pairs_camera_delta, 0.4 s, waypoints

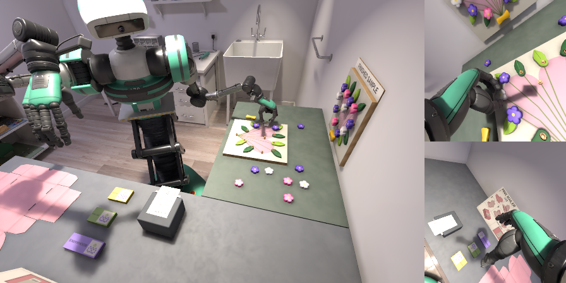R -361 -37 506, 7 76 65, 19 63 -75, 96, tips 15 -12 123, 21 106 124, 4 106 125, -13 107 122, -28 104 102. L 287 -113 1037, 6 76 65, -99 -2 11, 24, tips 15 -27 125, 24 -66 126, 6 -67 125, -10 -40 65, -21 -39 59. Base. Camera 667, -7 -76 -65

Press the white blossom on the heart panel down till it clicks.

R: position x=+1 y=+0 z=+0 rotation rx=+0.0 ry=+0.0 rz=+0.0 | L: position x=+0 y=-1 z=-1 rotation rx=+0.0 ry=-0.6 rz=-0.3 grip=-14 thumb thumb_x=+0 thumb_y=-8 thumb_z=+0 index index_x=+0 index_y=+9 index_z=-1 middle middle_x=+0 middle_y=+7 middle_z=-1 ring ring_x=+0 ring_y=+0 ring_z=+1 little little_x=+0 little_y=+0 little_z=+1 | base forward=+0 left=+0 turn_left=+0.0
